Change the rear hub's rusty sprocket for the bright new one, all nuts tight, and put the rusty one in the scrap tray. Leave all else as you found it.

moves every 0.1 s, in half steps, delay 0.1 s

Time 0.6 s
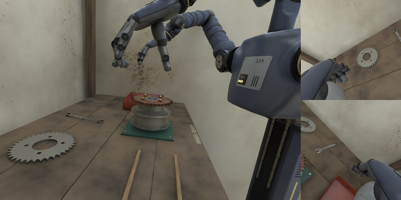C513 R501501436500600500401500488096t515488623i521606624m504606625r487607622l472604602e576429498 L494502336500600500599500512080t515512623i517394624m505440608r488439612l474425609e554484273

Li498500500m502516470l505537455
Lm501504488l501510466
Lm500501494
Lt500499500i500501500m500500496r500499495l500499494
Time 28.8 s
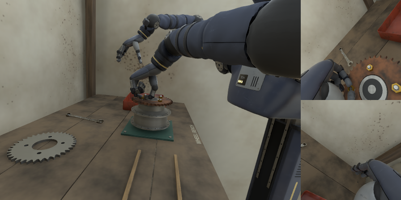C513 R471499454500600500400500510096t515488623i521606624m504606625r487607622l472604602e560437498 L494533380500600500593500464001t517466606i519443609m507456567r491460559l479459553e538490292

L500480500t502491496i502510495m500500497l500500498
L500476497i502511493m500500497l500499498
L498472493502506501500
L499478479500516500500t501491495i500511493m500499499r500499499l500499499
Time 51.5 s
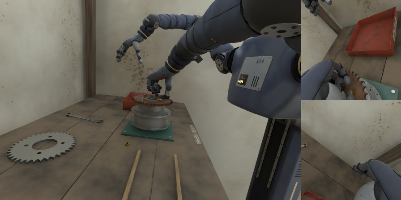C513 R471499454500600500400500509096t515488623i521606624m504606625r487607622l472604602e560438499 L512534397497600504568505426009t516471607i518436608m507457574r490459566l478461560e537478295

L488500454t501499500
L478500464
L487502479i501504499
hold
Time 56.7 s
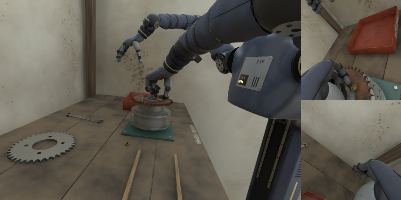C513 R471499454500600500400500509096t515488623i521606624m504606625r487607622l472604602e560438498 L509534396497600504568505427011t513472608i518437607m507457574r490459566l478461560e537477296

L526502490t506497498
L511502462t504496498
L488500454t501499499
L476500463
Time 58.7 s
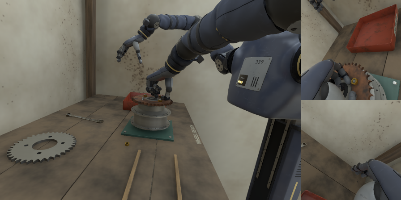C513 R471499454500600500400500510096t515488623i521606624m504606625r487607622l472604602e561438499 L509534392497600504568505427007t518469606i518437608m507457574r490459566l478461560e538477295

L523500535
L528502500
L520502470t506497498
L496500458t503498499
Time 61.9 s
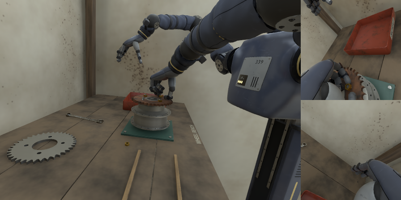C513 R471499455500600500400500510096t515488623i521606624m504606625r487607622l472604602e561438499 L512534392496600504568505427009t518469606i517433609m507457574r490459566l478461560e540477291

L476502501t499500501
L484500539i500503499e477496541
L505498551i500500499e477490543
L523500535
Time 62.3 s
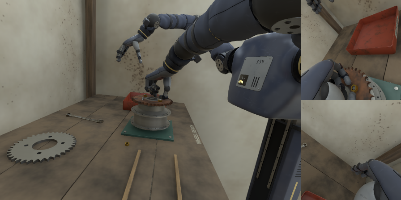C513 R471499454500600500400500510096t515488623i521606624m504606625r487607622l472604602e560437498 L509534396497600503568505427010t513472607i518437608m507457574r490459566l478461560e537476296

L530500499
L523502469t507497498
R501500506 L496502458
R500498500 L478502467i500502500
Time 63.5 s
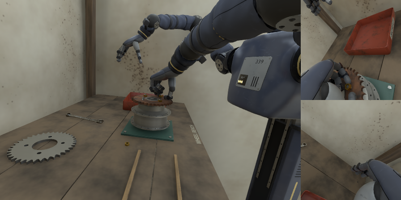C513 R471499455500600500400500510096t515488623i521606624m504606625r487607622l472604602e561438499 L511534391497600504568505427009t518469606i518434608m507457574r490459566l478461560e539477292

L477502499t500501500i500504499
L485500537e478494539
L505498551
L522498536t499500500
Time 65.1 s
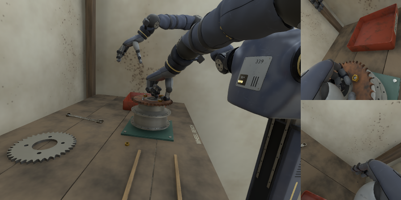C513 R471499454500600500400500510096t515488623i521606624m504606625r487607622l472604602e560438499 L509534389497600504568505427008t517470606i518436608m507457574r490459566l478461560e540477290

L499496523497488497500i500497500e485486531
L505498519495476496500i500499500e484482536
L507500514495472496500e485486534
L508500509495476496500
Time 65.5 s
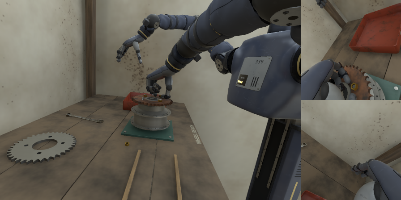C513 R471499454500600500400500510096t515488623i521606624m504606625r487607622l472604602e560438499 L510533393499600501579501439012t517472606i517434608m507457574r490459566l478461560e537474297

L506500505497486497500
hold
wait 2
Lt500495500i500505500
hold
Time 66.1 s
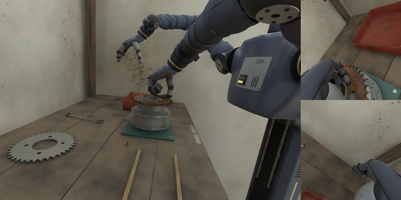C513 R471499454500600500400500510096t515488623i521606624m504606625r487607622l472604602e560438499 L510533394500600500582500442011t517472606i517434608m507457574r490459566l478461560e536473299

Li500505500
Li501505500
Li501505500
Lt501504500i501505500
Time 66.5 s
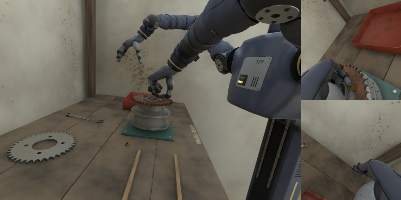C513 R471499454500600500400500510096t515488623i521606624m504606625r487607622l472604602e560438499 L511533394500600500582500442004t517467606i518441608m507457574r490459566l478461560e536473299

Lt501500499i500501499
Lt501496498i501504497m500500498r500500498l501500498
Lt500492497i501506496m500500497r500500497l501500497
Lt500493497i501507496m500500497
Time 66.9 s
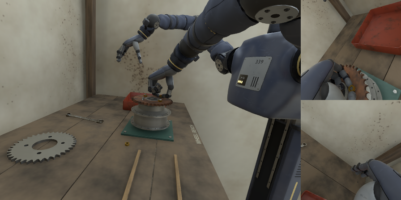C513 R471499454500600500400500510096t515488623i521606624m504606625r487607622l472604602e560438499 L510533394500600500582500442002t518467606i519443607m507457573r490459565l479461559e536473299

L500498500500496500500t500492497i501508496m500500497r500500497l501500497
L500496500500486500500t501493497m500500497r500500497
L501494498500480500500t501493497m500500497l501500498
L501492498500480500500m500500497r500499497l500500498
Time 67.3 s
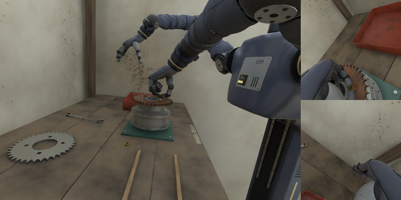C513 R471499454500600500400500510096t515488623i521606624m504606625r487607622l472604602e560438499 L511533394500600500586500450001t518466606i519443607m507456569r490460561l479460555e536473300

L500490500500486500500m500500497l500500498
L500488500500494500500
L500486497m500500497r500499498l500499498
L496484492500502500500
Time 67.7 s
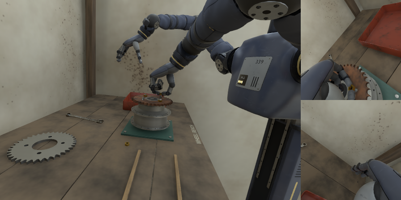C513 R471499454500600500400500510096t515488623i521606624m504606625r487607622l472604602e560438499 L510530393500600500590500456001t518466606i519443607m507456565r490459558l479460553e536471301

L491484477500508500500
L481486454500514500500m500499499r500499499l500499499
L473492432500520500500e538506428
L465498414500526500500e549514419
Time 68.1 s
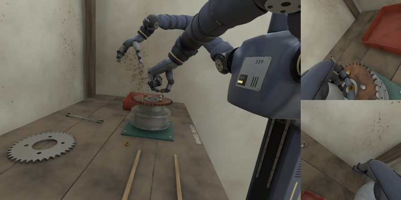C513 R471499454500600500400500510096t515488623i521606624m504606625r487607622l472604602e560438499 L507527384500600500585500447001t518466606i519443607m507456563r490458557l478459551e541471291

L460504407500530500500e553522420
L460510407501530498500
L465520414500524500500
L470538423500518500500
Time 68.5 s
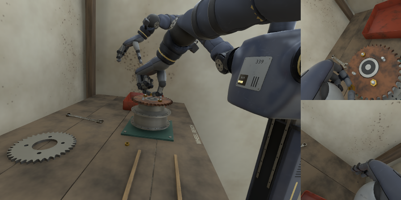C513 R471499454500600500400500510096t515488623i521606624m504606625r487607622l472604602e560438499 L498530364500600500572500430001t518466606i519443607m507455563r490457556l478459551e552477276

L480560437500512500500
L487580450
L491592464e511540486
L495594478e504536495
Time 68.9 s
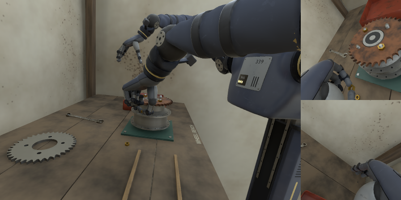C513 R471499454500600500400500510096t515488623i521606624m504606625r487607622l472604602e560437499 L495543353501600500568500427001t518466606i519443607m507455563r490457556l478459551e557487270

L499588489e499534502
L500574497
L500548500
L500526500
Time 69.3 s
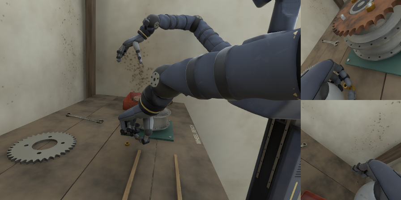C513 R471499454500600500400500510096t515488623i521606624m504606625r487607622l472604602e560438499 L494561351501600500568500427001t518466606i519443607m507455563r490457556l478459551e556494271

L500512500
hold
hold
Lt501495498i501506498
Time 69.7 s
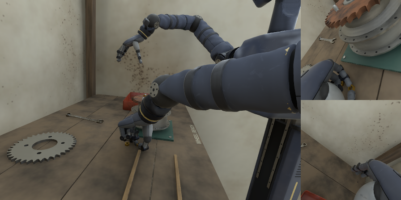C513 R471499454500600500400500510096t515488623i521606624m504606625r487607622l472604602e560438499 L494563351500600500568500427001t518466606i519443607m507455563r490457556l478459551e556494271

L502502501500502500500t500498499i500502499
Lt500501500i500499500
Lt500503501i500498500
L500502500t500504500i500497500
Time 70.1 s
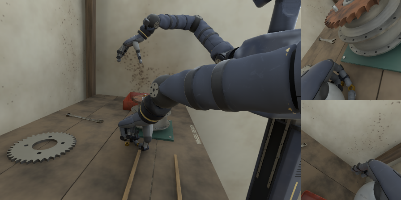C513 R471499454500600500400500510096t515488623i521606624m504606625r487607622l472604602e560438499 L494563351500600500568500426003t518467606i518442607m507455563r490457556l478459551e556494271

Lt500504500i500496500
Lt500504500i499494500m500501505r500501502l500500503
Lt499504501i498493501m500500506r500502507l500501503
L500498500m500500506l501502506
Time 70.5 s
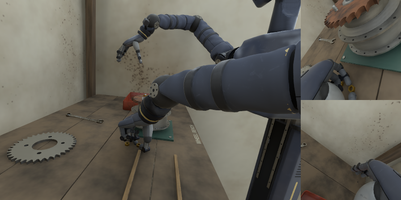C513 R471499454500600500400500510096t515488623i521606624m504606625r487607622l472604602e560438499 L494564351500600500567500426010t518471606i518437607m507456566r490458558l478459553e556494271

L500492500i499496501m500500506r500501503
L500484500t500499500i500501500m499501505r500500504l501501505
L500460500t501495498i501505498m500500502r500500501l500500501
L500438500t501491497i502509497m500500497r500499498l500499498
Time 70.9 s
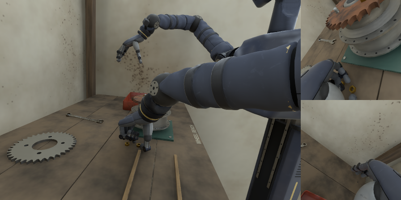C513 R471499454500600500400500510096t515488623i521606624m504606625r487607622l472604602e560438499 L494561351501600500567500426012t517473607i517434607m506457573r490460565l479461559e556493270

Re498500499 L502420504t500499500i500501500m500500501r500500501l500500501e503460497
L503408513i499497502e502452501
Re501498498 L504406524l500500502e494456508
L508412538500498500500e487458515
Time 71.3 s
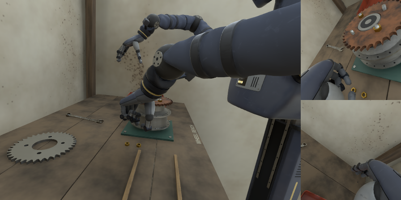C513 R471499454500600500400500510096t515488623i521606624m504606625r487607622l472604602e561438498 L495540354500600500568500426009t517470606i518436608m506457574r490460566l479461560e557484271

L518428551500494500500e481462520
L529450560498490499500e474470528
L541472570500484500500e471468536
L548492573500480500500
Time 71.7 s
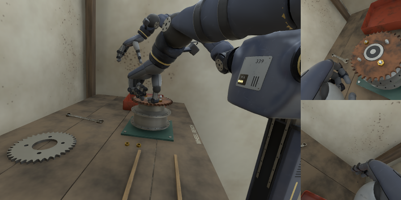C513 R471499454500600500400500510096t515488623i521606624m504606625r487607622l472604602e560437498 L499529365500600500572500430010t517471606i517435608m506457574r490460566l478460559e551476277

L545504565500480500500
L536512550500484500500
L523520529501490498500
L511522512
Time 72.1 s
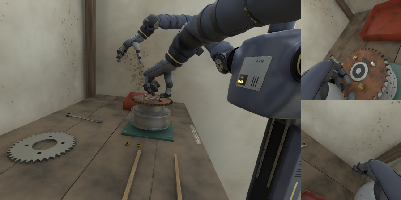C513 R471499454500600500400500510096t515488623i521606624m504606625r487607622l472604602e561437498 L508530378500600500580500440010t517471606i517435608m506457574r490460566l478460559e545474284

L503518503500498500500
L500514500
hold
hold
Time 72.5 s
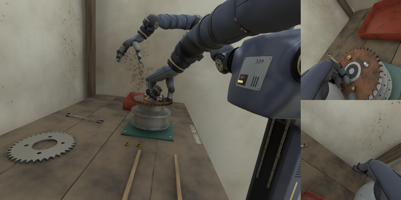C513 R471499454500600500400500510096t515488623i521606624m504606625r487607622l472604602e561437498 L509534378500600500581500442009t517471606i518435608m506457574r490460566l478460559e544476285

hold
Lt500496500i500504500
Lt500495500i500505500
Li501505500
Li500505500
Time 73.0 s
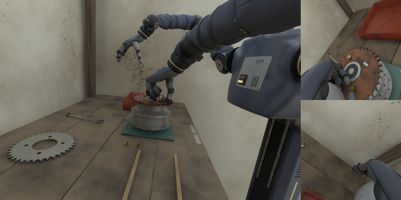C513 R471499454500600500400500510096t515488623i521606624m504606625r487607622l472604602e561437498 L509534378500600500581500442004t517467606i518440608m506457574r490460566l478460559e544476285

Lt500503500i500505500
Li500502500
Lt501496498i501505497m500500499r500500499l501500499
Lt501489495i502509494m500500497r500500497l500500497
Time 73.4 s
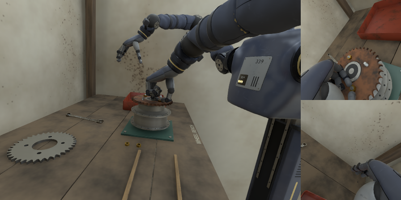C513 R471499454500600500400500510096t515488623i521606624m504606625r487607622l472604602e561437498 L509534379500600500581500442004t517469606i518442608m506457574r490460566l478460559e544476285

Lt502485492i503513491m500500497l501500497
Li503513492m500500497r500500497
L502500501500494500500t501485492i503515491m500500497r500500497l501499498
L503500500500462500500m500500497l500500498e488488521
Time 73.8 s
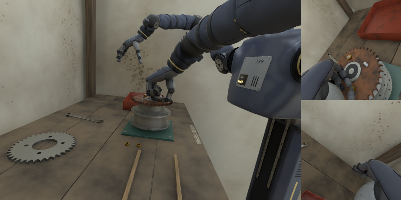C513 R471499454500600500400500510096t515488623i521606624m504606625r487607622l472604602e561437498 L509534378500600500582500442001t518466606i518443608m506457570r490460562l479460556e544476285

L503502500500428500500m500500497r500500497l500500498
L503502500500410500500t502486492m500500497l500500498
L503502500500406500500m500500497r500499497l500499498e459484578
L503502500500408500500
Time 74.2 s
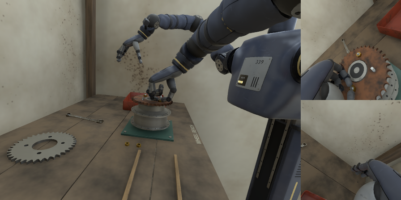C513 R471499454500600500400500510096t515488623i521606624m504606625r487607622l472604602e561437498 L509534378500600501600500492001t516466606i519443608m506457566r491460559l479460553e537472298

L502502501498414499500m500499498l500499498
L500502500498446499500t503486492m500499498r499499499
hold
L497502500500496500500
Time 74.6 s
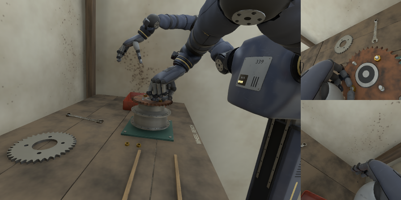C513 R471499454500600500400500510096t515488623i521606624m504606625r487607622l472604602e561437498 L510534378500600500592500540002t517466606i519443608m506456564r490458557l478459551e533472308

Lm500499499r500499499
hold
Lt502489494i501512493
Lt501496498i501504498m500501500
Lt500501500i500499500m500501501r500501501
Lt500503501i500498500
Lt500504500i499496500
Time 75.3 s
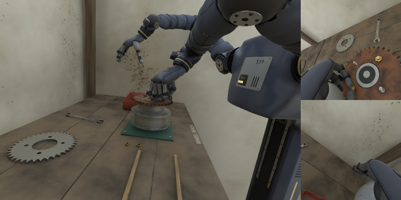C513 R471499454500600500400500510096t515488623i521606624m504606625r487607622l472604602e561437498 L510534378500600500591500541003t517467606i519442608m506456563r490458557l478459551e533472309

Lt500504501i499496500
Lt500503500
Lt500501500i500499500
L500500500499502502500t500498499i500498500m500500502r500500502l500501501
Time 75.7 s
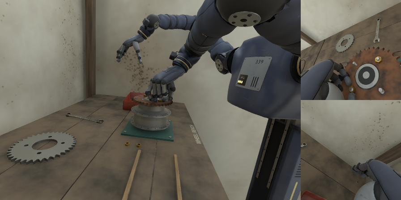C513 R471499454500600500400500510096t515488623i521606624m504606625r487607622l472604602e561437498 L510534378500600500591500541009t517471606i518438608m506456563r490459557l478459551e533473309

L492500494498512506500t501498500m500501505r500501504l501502502e506490489
L484498492495522509500m500500506r500501504l500501505
L480498509496526507500m500500504r500500504
L484500526500526503500m500500502r500500502
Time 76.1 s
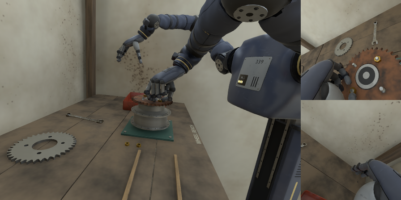C513 R471499454500600500400500510096t515488623i521606624m504606625r487607622l472604602e561437498 L508534378496600498595505530010t517472608i518436608m506456569r490460561l478460555e534471307

L509502515502526501500t501496498
L533502491500526500500t501496498
L534500468500528500500t500499499m500500501
L513498459500528500500
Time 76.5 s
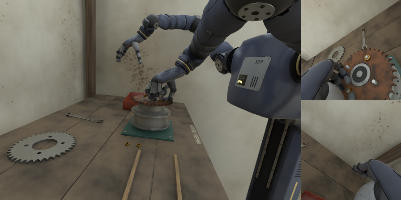C513 R470500455500600500400500510096t515488623i521606624m504606625r487607622l472604602e561437498 L511534379495600499599505510008t518468606i518435608m506456570r490459563l478460556e536471300

L483500483501528498500i500503499e522502454
L458502520501528498500r500500501l501501501e505500491
L469502541500526500500m500500502r500500502l500500501
L497500542500526500500i499500500m500500503l500500502
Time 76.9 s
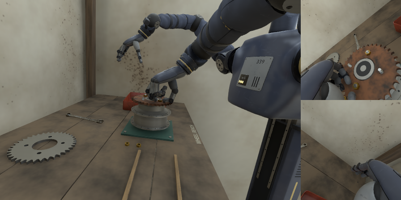C513 R471499454500600500400500510096t515488623i521606624m504606625r487607622l472604602e561437498 L508534378496600500599504489009t514471607i518437608m506456571r490460563l479461557e539472295

L516500516502526501500t505498499m500500502r500500502
L528502479500526500500t504497498
L517502457500528500500l501501501
L496500458502528501500t500499500m500500501
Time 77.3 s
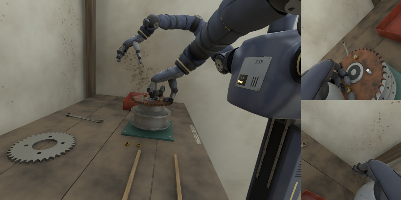C513 R470500455500600500400500510096t515488623i521606624m504606625r487607622l472604602e561437498 L511534377495600501594505466008t518469606i517435608m506456573r490460565l478461559e543473287

L478500492501526498500t499500500
L469500534501526498500
L487500551500528500500e482494524
L512500539500526500500
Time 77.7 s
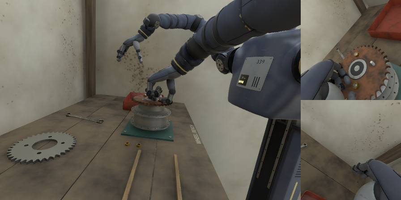C513 R471499454500600500400500510096t515488623i521606624m504606625r487607622l472604602e561437498 L508534380496600502585505448010t513472608i518437608m506457574r490460566l479461559e544474286

L523502506502526501500t505497499
L521502471502528501500t505497498
L501500454500526500500
L481500464500524500500
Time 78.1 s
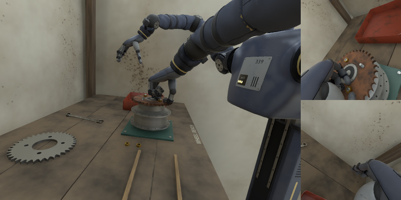C513 R471500455500600500400500510096t515488623i521606624m504606625r487607622l472604602e561437498 L511534378496600504574506433009t518469606i517434609m506457574r490460566l479461559e549475280

L476502501500516500500i501504499
L483500540t499501500
L504500552t499501501e470490540
L523500535
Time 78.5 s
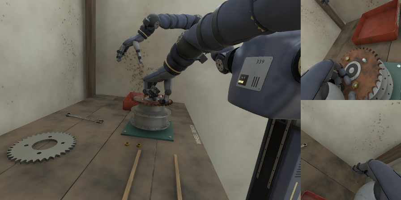C513 R471499454500600500400500510096t515488623i521606624m504606625r487607622l472604602e560437498 L507534380496600504567505426010t516472607i518437608m506457574r490460566l479461559e546474283

L526500500t503497499
L514502465t504497498
L494502454t501499499
L480500465
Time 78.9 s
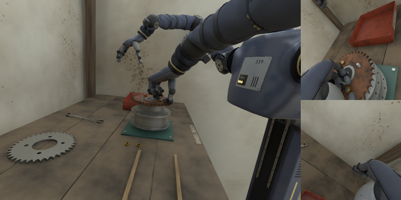C513 R471500455500600500400500510096t515488623i521606624m504606625r487607622l472604602e561437498 L510533377496600504567506426009t518469606i518434609m506457574r490460566l479461559e549475279

L477502502
L485500540
L503500549e471490538
L522500533
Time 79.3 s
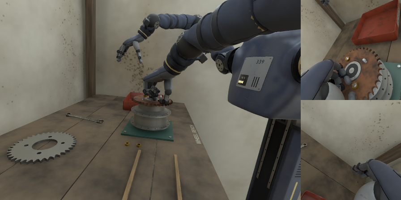C513 R471499454500600500400500510096t515488623i521606624m504606625r487607622l472604602e561437498 L507534380496600504567505426009t516470607i518437608m506457574r490460566l479461559e546474283

L528500500501500498500
L521500471t506498499
L496500458t502499500
L478502461
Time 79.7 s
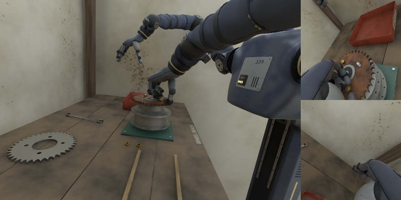C513 R471499455500600500400500510096t515488623i521606624m504606625r487607622l472604602e561438498 L511533378497600504567506426009t518469606i518434609m506457574r490460566l479461559e549474279

L482504472t499500500i500504499
hold
hold
Li500499500
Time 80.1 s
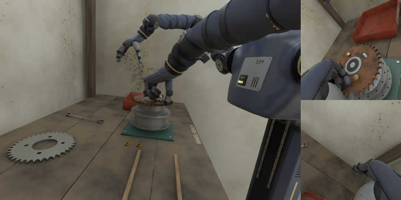C513 R471499454500600500400500510096t515488623i521606624m504606625r487607622l472604602e561438498 L508534373497600504568505427007t517469606i518437608m506457574r490460566l479461559e551475277

hold
hold
L494500526
L491500552e463490545
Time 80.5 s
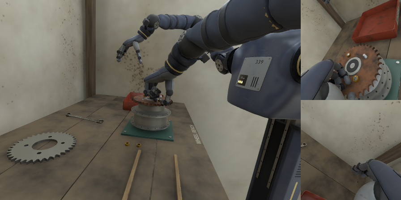C513 R471499454500600500400500510096t515488623i521606624m504606625r487607622l472604602e561438498 L508534374497600504568505427008t517469606i518436608m506457574r490460566l479461559e549475279

L505500551
L523500532
L528500500t505498499
L521500471
